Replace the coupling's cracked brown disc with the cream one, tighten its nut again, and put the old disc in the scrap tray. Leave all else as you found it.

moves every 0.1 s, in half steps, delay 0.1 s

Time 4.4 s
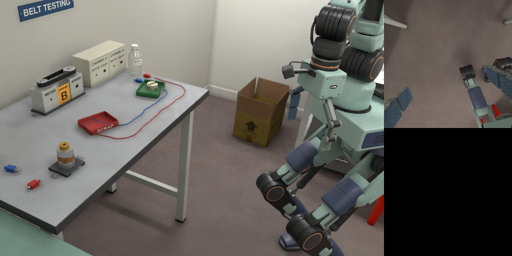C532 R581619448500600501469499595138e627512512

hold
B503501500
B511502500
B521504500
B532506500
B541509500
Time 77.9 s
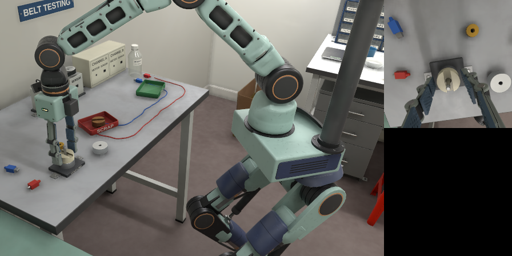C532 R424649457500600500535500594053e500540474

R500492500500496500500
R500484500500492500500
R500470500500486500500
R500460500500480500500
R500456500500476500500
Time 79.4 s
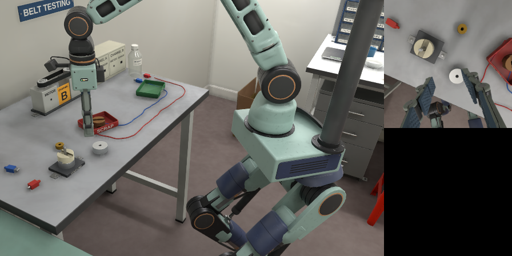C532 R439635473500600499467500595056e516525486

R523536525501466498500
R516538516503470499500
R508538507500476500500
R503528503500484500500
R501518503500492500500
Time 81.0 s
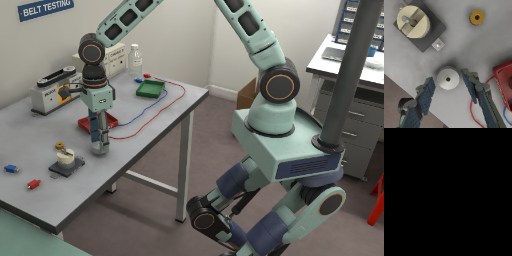C532 R443654477500600500443500582056e510530489

R500504500
hold
R500500500500500500480
hold
hold
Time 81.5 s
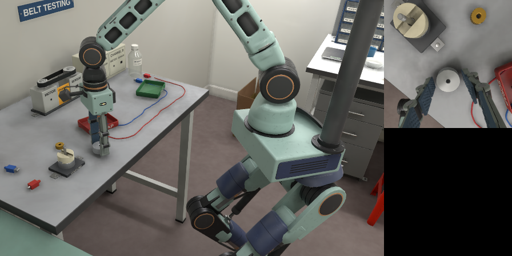C532 R443655477500600500443500582052e510530490

hold
hold
hold
R500500500500500500493
R500500500500500500504
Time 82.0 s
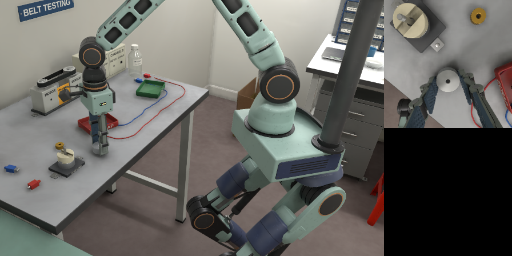C532 R443655477500600500443501582042e510530490

hold
hold
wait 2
R500490500500496500500
R500476500500492500500
R500456500500486500500
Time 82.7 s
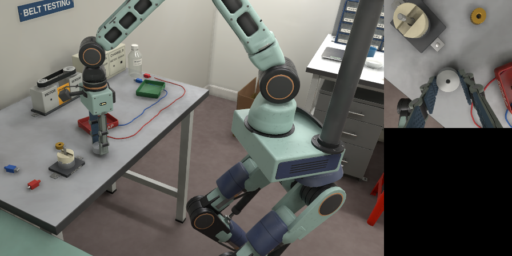C532 R443653477500600500441501581042e511529490

R499438497500480500500
R492428491500474500500
R485426482500468500500
R472442470500466500500
R458462456500468500500
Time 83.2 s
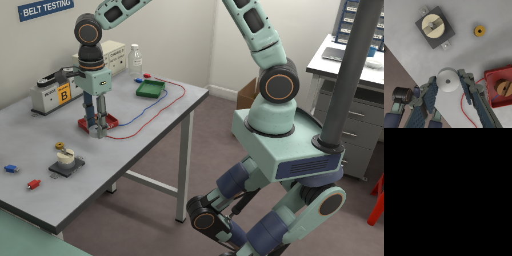C532 R440635473500600500422500563042e516526490

R446482442500468500500
R442496436500468500500
R446506442500472500500
R457512454499476502500
R475512473499484504500
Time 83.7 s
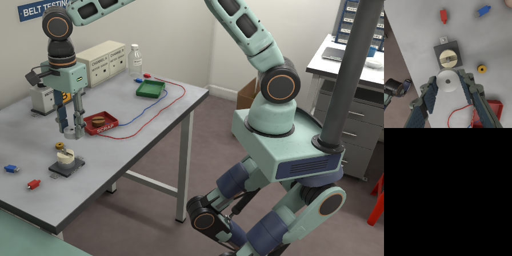C532 R426633459501600500409501541042e503536485

R489512488499490502500
R497508495
hold
R500498500
hold
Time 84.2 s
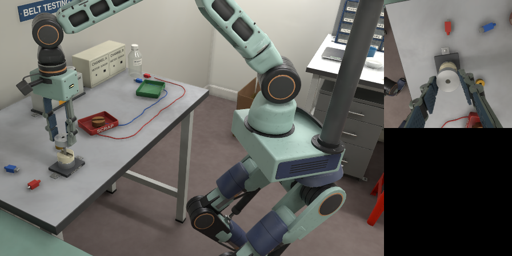C532 R424635457500600500406500535042e502538484

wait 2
R500502500
R500506500
R500510500
R500510500
R500510500
